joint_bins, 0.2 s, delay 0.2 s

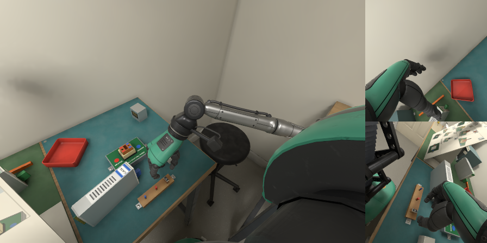R joints 21 59 -34 126 86 -71 -48, 316 -131 74, 1 0 -100, -7 100 0, 22, tips 14 21 124, 15 73 126, 6 43 74, -10 40 66, -21 39 60. L joints 76 36 -43 98 50 -101 40, 560 171 334, 0 0 -100, -100 0 0, 96, tips 15 12 123, 21 -106 124, 4 -106 125, -13 -107 122, -28 -104 102. Torso joints 318. Base. Camera 95 -43 526, 59 -38 -71, -52 -85 3

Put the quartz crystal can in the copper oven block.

129 126 126 126 127 126 125 58 128 128 128 128 128 128 128 128 128 128 128 128 128 128 128 128 128 128 128 128 128 128 255 128 128 128 128 128 128 128 128 128 128 128 128 128 128 128 128 128 128 128
